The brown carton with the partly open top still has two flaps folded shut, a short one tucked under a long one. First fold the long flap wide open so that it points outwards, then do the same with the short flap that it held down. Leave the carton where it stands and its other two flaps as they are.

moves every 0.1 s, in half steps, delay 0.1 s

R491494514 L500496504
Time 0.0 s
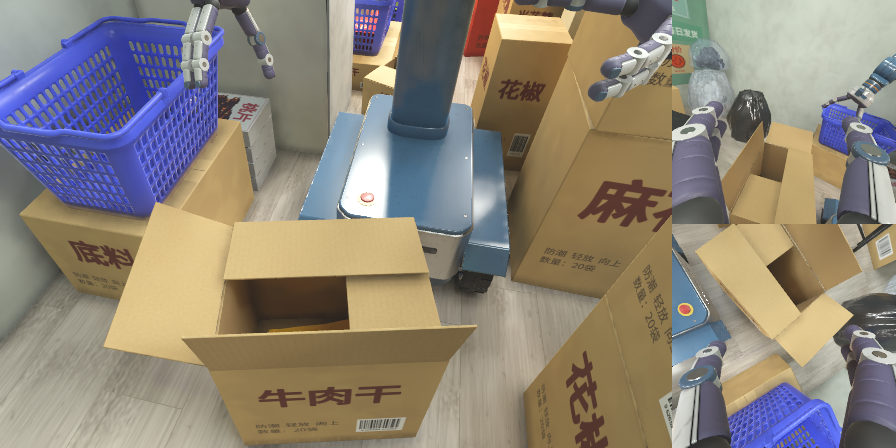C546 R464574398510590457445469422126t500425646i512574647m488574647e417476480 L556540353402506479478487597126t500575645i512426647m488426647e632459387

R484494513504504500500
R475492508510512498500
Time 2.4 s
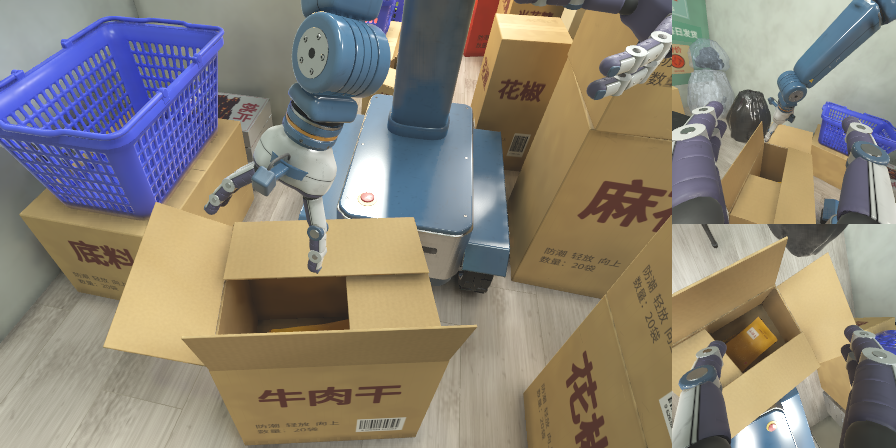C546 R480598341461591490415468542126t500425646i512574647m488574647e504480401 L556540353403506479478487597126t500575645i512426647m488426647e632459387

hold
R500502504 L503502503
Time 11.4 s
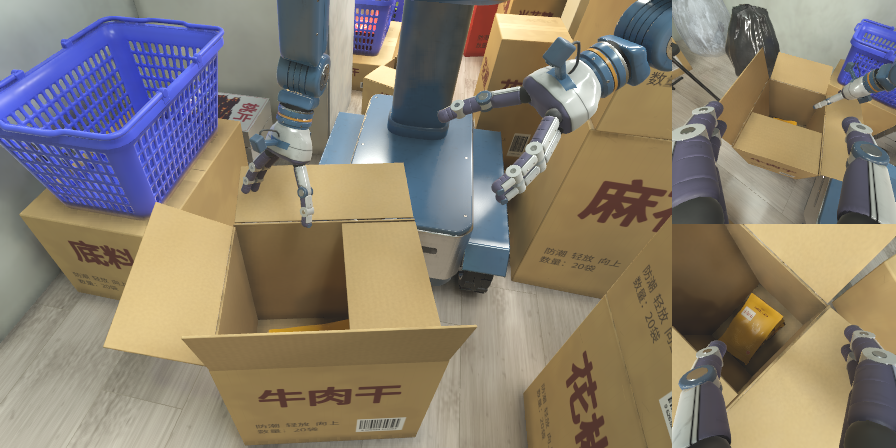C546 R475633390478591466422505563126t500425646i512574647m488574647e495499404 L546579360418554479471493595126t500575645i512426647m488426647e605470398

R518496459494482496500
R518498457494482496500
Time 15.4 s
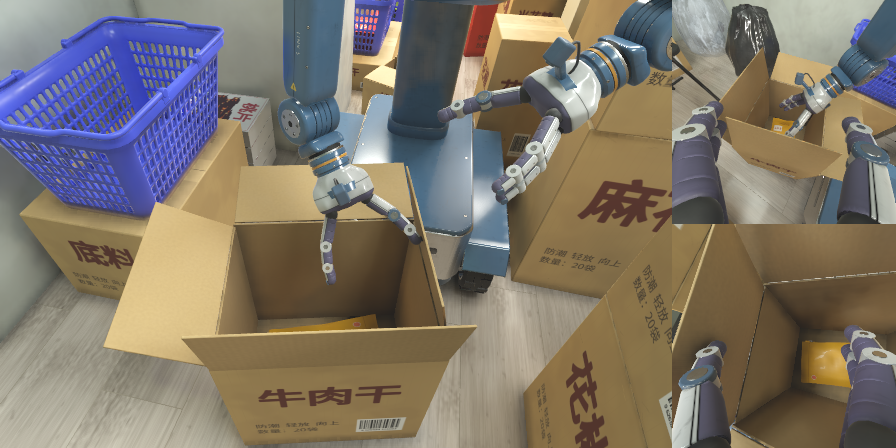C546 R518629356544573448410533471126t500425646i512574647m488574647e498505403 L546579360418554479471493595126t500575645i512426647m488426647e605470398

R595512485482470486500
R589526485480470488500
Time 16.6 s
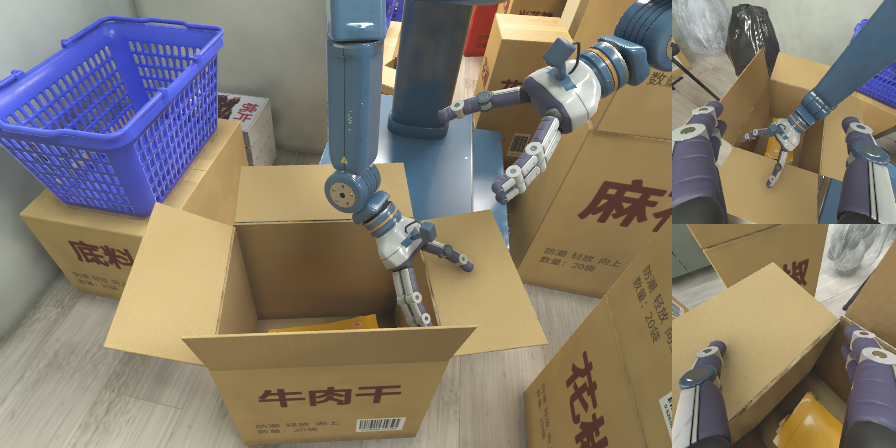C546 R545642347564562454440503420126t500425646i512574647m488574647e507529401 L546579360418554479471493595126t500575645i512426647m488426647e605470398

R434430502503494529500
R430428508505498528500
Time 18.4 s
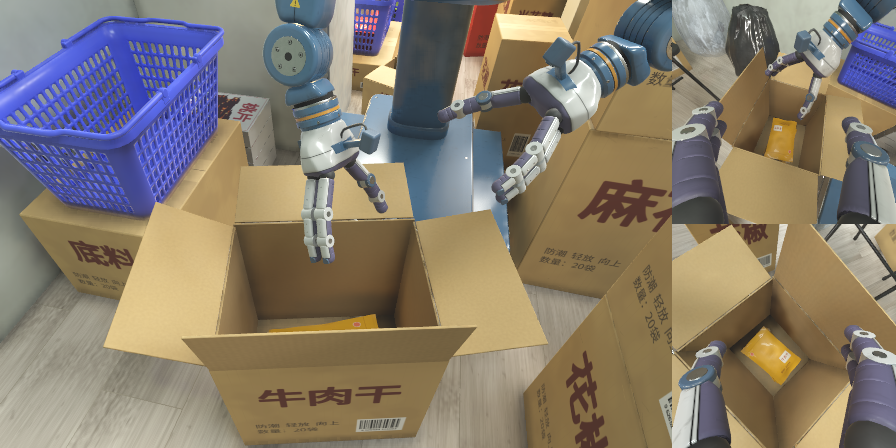C546 R508607352530586459441483421126t500425646i512574647m488574647e503483412 L546579360418554479471493595126t500575645i512426647m488426647e605470398

hold
hold
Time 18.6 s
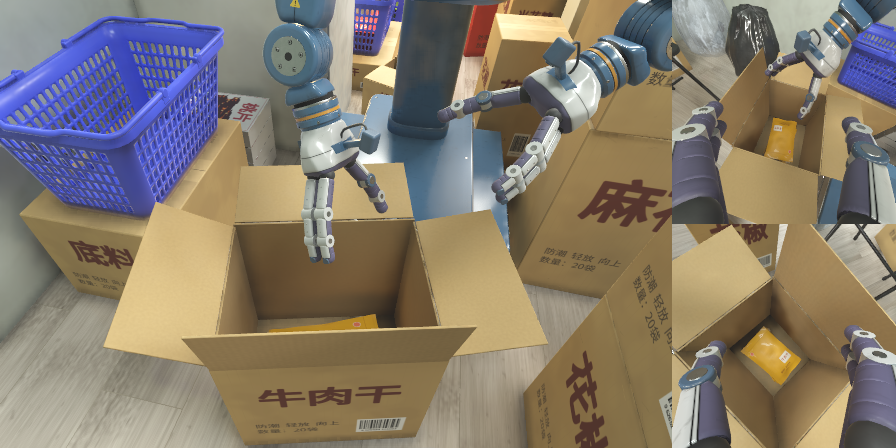C546 R508607352530586459441483421126t500425646i512574647m488574647e503483412 L546579360418554479471493595126t500575645i512426647m488426647e605470398

R502498506
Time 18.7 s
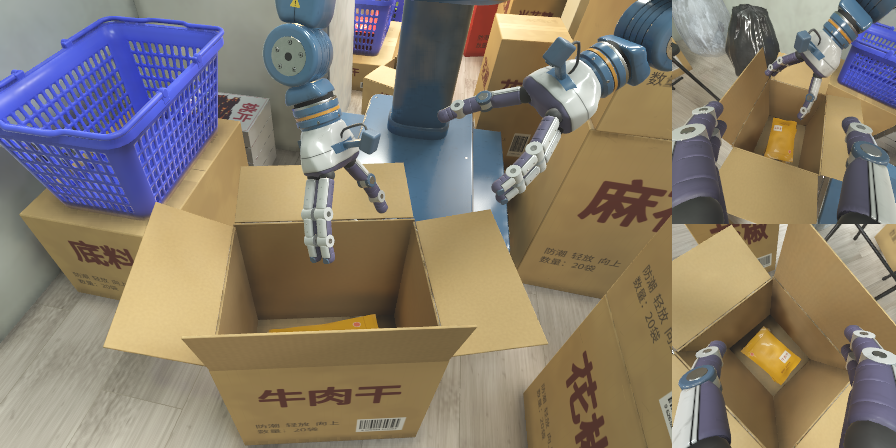C546 R508607352530586459441483421126t500425646i512574647m488574647e503483412 L546579360418554479471493595126t500575645i512426647m488426647e605470398

hold
hold
R502500506
done
